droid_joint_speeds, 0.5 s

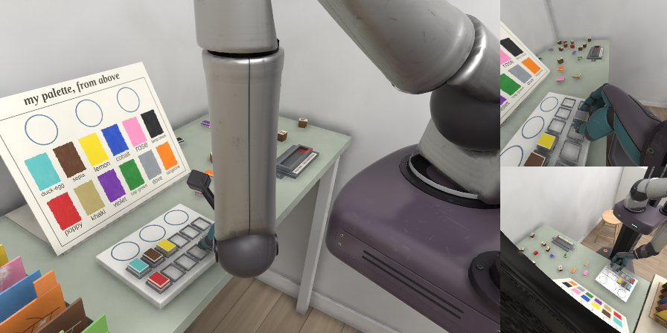R joints -60 60 2 124 96 -54 60, 360 167 33, 65 13 -75, 19 -98 0, 14, tips 15 27 124, 15 66 125, 7 45 63, -10 43 56, -22 42 51. Torso joints 738. Base. Camera -51 503 496, 60 -62 -50, -69 -72 6

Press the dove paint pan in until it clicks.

[0.01, -0.21, 0.02, 0.09, -0.05, 0.16, 0.08, 0.84, 0.000, -0.002, 0.000, 0.000, 0.003, 0.000, 0.000, -0.003, 0.016, 0.001, -0.003, 0.010, 0.000, -0.005, 0.009, 0.001, 0.000, 0.000, 0.000]
